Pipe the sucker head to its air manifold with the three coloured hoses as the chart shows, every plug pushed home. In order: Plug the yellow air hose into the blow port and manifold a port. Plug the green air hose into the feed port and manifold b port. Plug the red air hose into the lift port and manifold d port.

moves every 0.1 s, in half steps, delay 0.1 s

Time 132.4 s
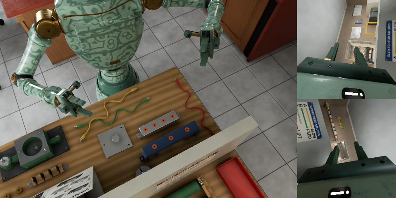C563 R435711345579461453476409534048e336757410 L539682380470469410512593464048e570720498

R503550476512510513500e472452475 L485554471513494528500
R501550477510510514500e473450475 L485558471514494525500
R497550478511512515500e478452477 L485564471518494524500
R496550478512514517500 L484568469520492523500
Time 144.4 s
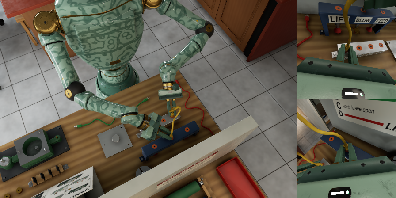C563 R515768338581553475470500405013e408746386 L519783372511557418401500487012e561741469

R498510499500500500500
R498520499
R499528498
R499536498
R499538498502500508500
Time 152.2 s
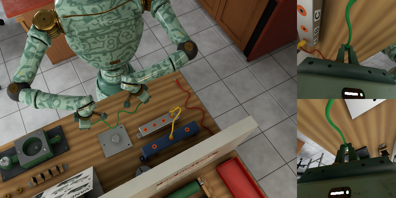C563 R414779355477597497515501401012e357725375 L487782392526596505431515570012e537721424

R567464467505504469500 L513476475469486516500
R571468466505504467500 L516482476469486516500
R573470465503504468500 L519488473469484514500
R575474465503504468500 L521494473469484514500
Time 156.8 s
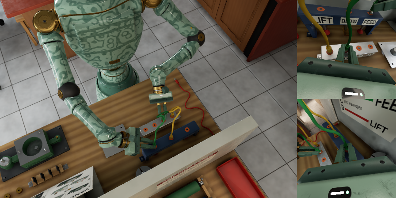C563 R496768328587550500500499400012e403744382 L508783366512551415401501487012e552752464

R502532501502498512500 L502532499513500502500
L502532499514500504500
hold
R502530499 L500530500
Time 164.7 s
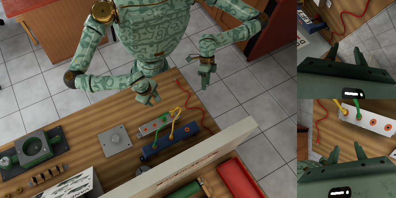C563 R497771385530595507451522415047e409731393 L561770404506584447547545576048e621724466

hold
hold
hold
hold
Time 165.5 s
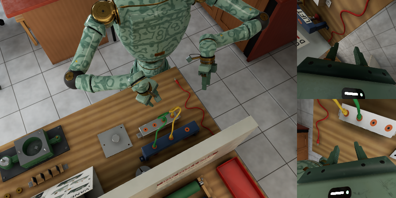C563 R497771385530595508451522416047e410731393 L561770403506585447548544576048e622724467

R535514525511508515500 L512510436507512488500
R534514529512510517500 L511508434507512488500
R533510534510510518500 L510506436505514488500
R532506536510510518500 L511506438504514486500
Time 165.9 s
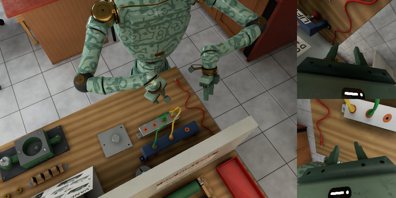C563 R505774391518597514442522422047e422730389 L563772389509587451558535573048e618724459

R534506536512510517500 L512506438504512486500
R534506536512510517500 L512506438504512486500
R533504538510508518500 L511506440502514487500
R532502543510510518500 L511504440502514487500
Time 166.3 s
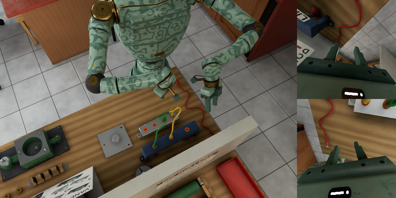C563 R512776399506598521434520428047e435727385 L566774375513587453568526568048e613723451

R530504543510510518500 L514504442502512487500
R529504541510510518500 L512506444502514487500
R528504544510512518500e558496505 L510506445502514487500
R527504548510512518500e557498508 L511506447500514487500
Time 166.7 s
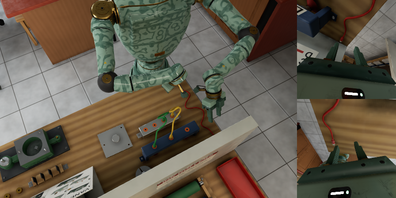C563 R519777408494596528426515435047e449724385 L569776362517587454577517561048e606723445

R525506549512512519500e557496510 L510508449500514485500
R525506547512512519500e556496512 L510510449500516485500
R522512544512512519500e551502516 L509514453500516487500
R519520542510512520500e548510519 L508520458502516487500
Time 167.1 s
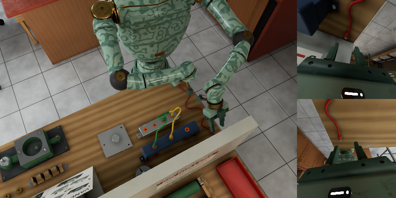C563 R525778419483591537418508443047e462723387 L571778351520586453585509552048e599724439

R515528537510512520500 L504530463502516487500
R509532531510510518500 L501534470503516489500
R503520518505506509500 L501522483
R502506506501502502500
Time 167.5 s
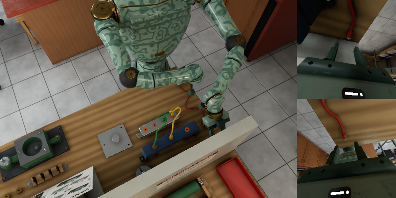C563 R528785426474585546413500450047e471726391 L571784343522585453591500542048e591726434

hold
L501498502499500498500
hold
R499502502500500500485 L499502502500500500483
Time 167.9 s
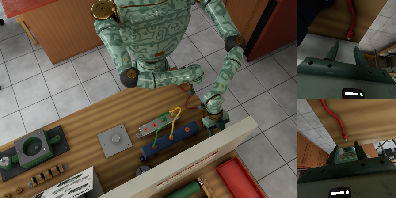C563 R528785426474585546413500450047e472727392 L572785343523585452591500542048e590726434

R499512502500502500500 L498512509498496501500
R501524502500506500493 L500526515498492501492
R501532502 L500532513500492500500
R499532502500502500500 L500532508
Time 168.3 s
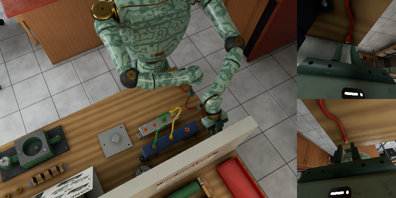C563 R528788426475585547412500453026e472729392 L572789345524585452589500545026e590728435

R498528501 L499526504
R501522502 L499522502
R501516502 L499518502
R500514500 L499514502
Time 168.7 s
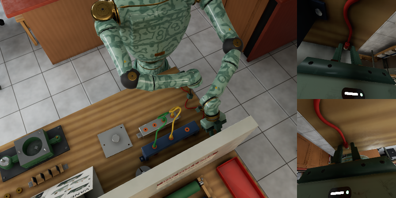C563 R528794426475585547412500453026e472733394 L571794346525585453589500546026e589731435

R500508500
L500504500
hold
hold
R500504500500500500474 L500504500501500502474
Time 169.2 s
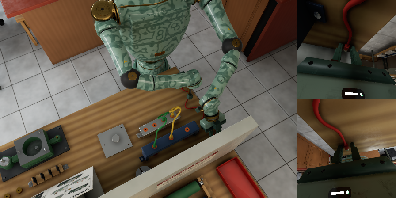C563 R528795426475585547412500453026e472733394 L571795346525584453589500546026e588731435

hold
hold
hold
R500492494496498495500 L497494505500494506500
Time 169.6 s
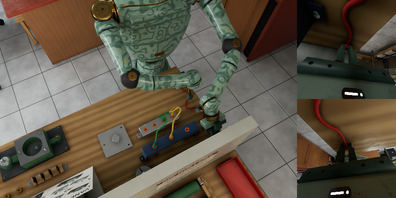C563 R528795426475585547412500453012e472733394 L572795346525585453589500546012e588731435

R501470483490496486500 L497478511499484517500
R503452474486494481500 L497460518497478526500
R500448473486492481500 L492454521496476528500
R500452471486490481500 L489454520499476530500
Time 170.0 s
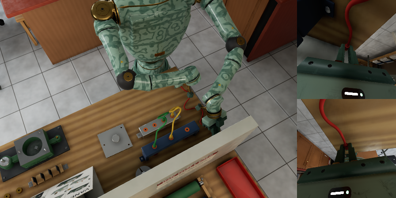C563 R528788422482590539414505450012e468730391 L571790349518587454581513557012e592730437

R496458468485492479500e466484483 L486456517500478529500
R493464464483494480500 L481458514502478529500
R490470466483494480500 L476460511502478529500
R488474466483494480500 L474462510502478529500
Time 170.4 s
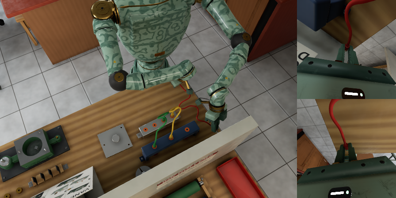C563 R527780415495596527418511444012e461725387 L567781352507590457565529570012e598728439

R485480465483496478500 L472464511502478529500
R483482463483496478500 L469464509502478529500e509484502
R480486462483496478500 L469466507502476529500
R478486463483496478500 L469470507502478529500
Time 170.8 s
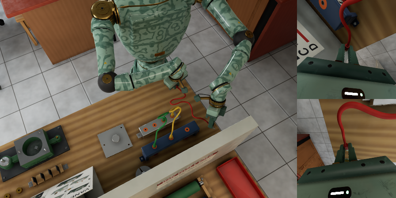C563 R524775406510598515423517439012e449724385 L561773354495591458545539580012e600725440

R476488463483496480500 L469472507502478529500
R476488463483496480500 L469472507500478529500
R476488463483494478500 L468474505500478529500
R474490464481494479500 L470476505502478529500
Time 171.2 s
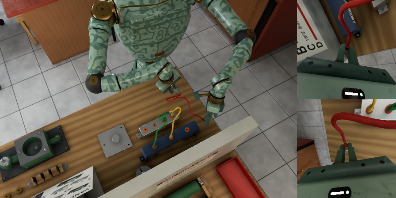C563 R518772397528596501429521433012e432728386 L554766355481588457517546587012e601724441

R474492462482496481500e439524519 L470476503502478529500
R476492461482498481500 L469478501500478529500
R475492459482498481500 L469480501500478529500
R474492456482498482500 L469482501502478529500
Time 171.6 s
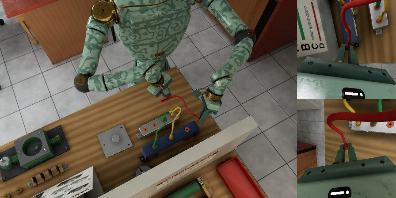C563 R513771389540591490433522429012e422731389 L548762356471584455495546589012e602725441

R474494456482500482500 L468484499502478529500
R471498454480500483500 L470486497502478529500
R470500455478502484500 L473488494502478529500
R470500455478504484500 L475490493500478529500
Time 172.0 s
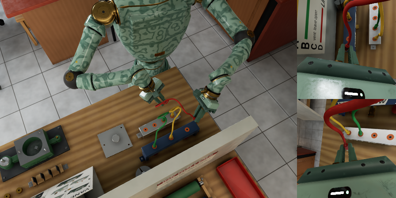C563 R507770379552583478436520426012e409734395 L541759355461578451470540587012e602727442

R470500455479504486500 L475494495500476527500
R470502457479504486500 L479496494502476527500
R469504459479504487500 L483498493502478529500
R467506460478506490500 L487502491500478529500
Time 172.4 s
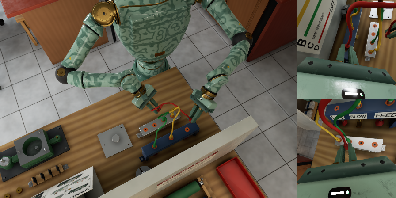C563 R500771370559572464436515425012e398735402 L536758353455570444448530580012e601731443

R467506460478506490500 L489502491500476527500
R467508460480504489500 L493504490502476527500
R465510460481504493500 L494506487502478529500
R465512460482506495500 L498510486502478529500
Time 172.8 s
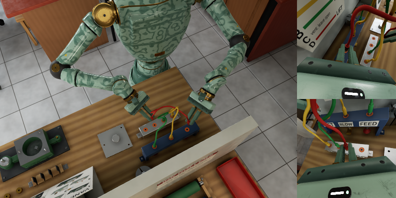C563 R492773360563561451434507425012e390735409 L534758351452561437429516569012e600737445

R463514461480504496500 L500512485502478529500
R471512473484502496500 L501508489503482522500
R486506488
L500500500499498502500
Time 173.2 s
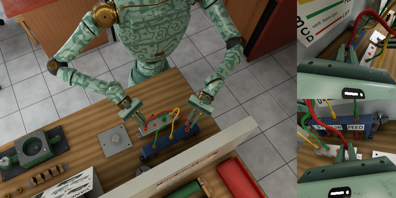C563 R486775354563553443433500426012e386736413 L534760348451553431419500558012e598743447

hold
L501500502500500500500
hold
hold
L499498502
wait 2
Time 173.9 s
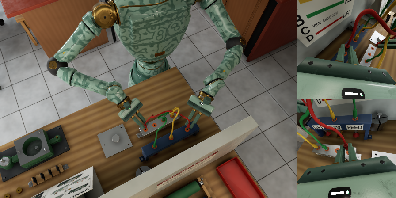C563 R486776353563553443433500426012e386736414 L534761348451553431419500558012e598743448

L500498500
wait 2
R498506501503500503500 L499506502
R498514499504500507500 L499514504
R500518500 L501520502
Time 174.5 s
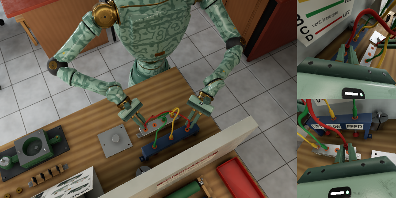C563 R485777353562555444433500426012e386736413 L533762349451553431419500558012e598743448

R500518500 L501520502
R500516500 L499516502
R500512500 L500514500
R501512502 L500512500
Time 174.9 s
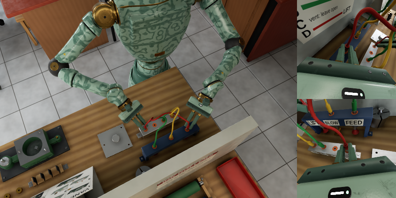C563 R485781353561556444433500426012e387737413 L533766349451553431419500558012e597745449

R498514501 L500512500
L500512500
hold
hold
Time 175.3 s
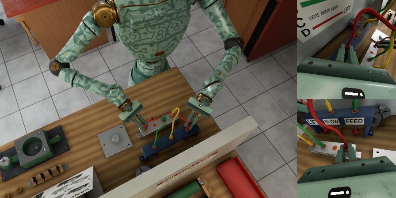C563 R486782353562555443433499426012e388738414 L533766349450552430419500558012e597746449

R500518500505500503500 L500518500505500496500
R500528500506500505500 L500528500
R500534500 L500536500
R499534498 L500540500508500498500
R499532498507500504500 L499540498
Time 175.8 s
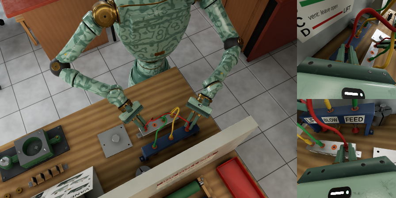C563 R486783353561555443433499426012e388739414 L533767349451551430419501558012e596747449

R499532498509500508500 L499540498513500494500
R499532498509500510500
L499538498513502494500
R499532498509502508500
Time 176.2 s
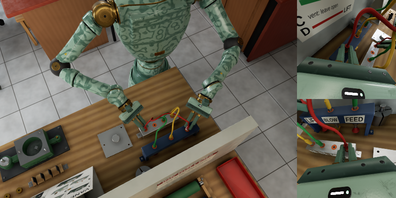C563 R486783353561556444433499426012e388739413 L533767349451552430418501557012e596747449

R499530498 L499534498
R499520498506500505500 L499524498507500496500
R499510498505500503500 L500512500506500498500
R499504498 L500506500
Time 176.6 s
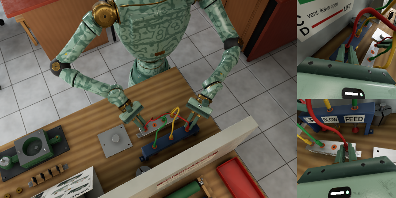C563 R486783353560556444432499426012e388739413 L533768349451553431419501558012e596746449

R499498498502500501500 L500500500504500499500
hold
hold
L500510500
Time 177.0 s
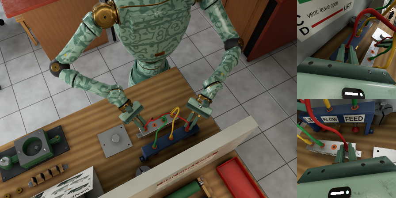C563 R486783353560558445433500426012e388738413 L533768349451555432419500558012e597746449

L500520500501500498500
L500528500
L500536500
hold
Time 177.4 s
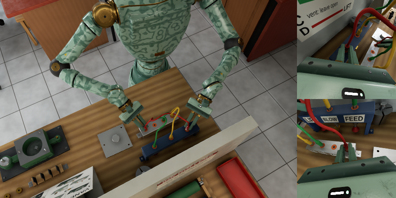C563 R486783353560558445432500426012e388738413 L533768349451553431419501558012e596746449

L499538498509500495500
L499538498513500494500
hold
hold
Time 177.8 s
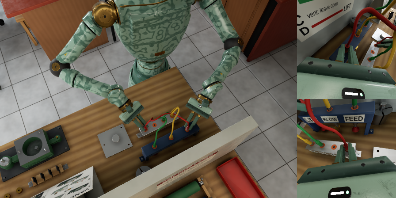C563 R486783353560558445432500426012e388738413 L533768349451554431419500558012e596746449

hold
L500534500
L500532500
L500520500
L500510500505500496500
L500502500502500499500
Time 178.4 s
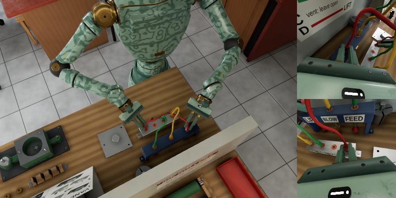C563 R486783353560558445432500426012e388738413 L533768349452555432419500558012e596746448

L500498500
L500496500
hold
hold
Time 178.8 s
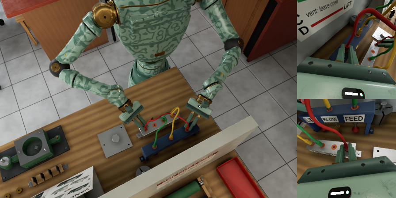C563 R486783353560558445433500426012e388738413 L533768349452556432419500558012e596746448

R499498498498500499522 L500496500498500501522
hold
R499502502500500500500
hold
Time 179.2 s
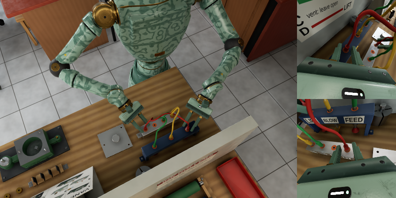C563 R486783353561557445433500426034e388738413 L533768348452555432419500558034e596745448

R490492509 L508494512
R473476523 L520476532
R454460529502500501506 L532460549501500498506
R439450525504500505500 L541452559507500496500
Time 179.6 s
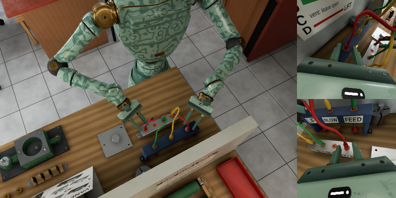C563 R483781355560558445433500426034e385735414 L536765351452555432419500558034e599745450

R430448511507500510511 L544450562512500492511
R427450495512500513500 L544450564515502489500
R424450485515500516511 L545448566519502488511
R424450483513500517500 L543448566521500487500
